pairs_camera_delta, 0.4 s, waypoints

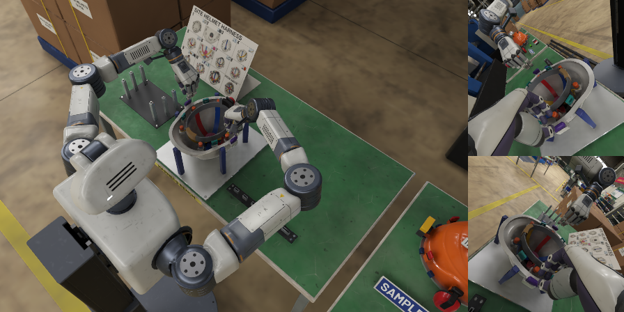R 1 -90 1401, 0 56 83, -70 -59 40, 3, tips 15 38 125, 24 55 125, 6 55 126, -10 40 66, -22 39 60. L -185 -244 1510, 0 57 82, -70 -59 41, 11, tips 15 -34 124, 24 -64 126, 6 -55 125, -10 -40 66, -21 -39 59. Base. Camera 2113, 0 -56 -83

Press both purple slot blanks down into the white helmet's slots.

R: position x=+0 y=+0 z=+0 grip=-1 thumb thumb_x=+0 thumb_y=+0 thumb_z=+0 index index_x=+0 index_y=+0 index_z=+0 ring ring_x=+0 ring_y=+0 ring_z=+0 little little_x=+0 little_y=+0 little_z=+0 | L: grip=-2 thumb thumb_x=+0 thumb_y=+0 thumb_z=+0 index index_x=+0 index_y=+4 index_z=+0 middle middle_x=+0 middle_y=+0 middle_z=+0 ring ring_x=+0 ring_y=+0 ring_z=+0 little little_x=+0 little_y=+0 little_z=+0 | base forward=+0 left=+0 turn_left=+0.0
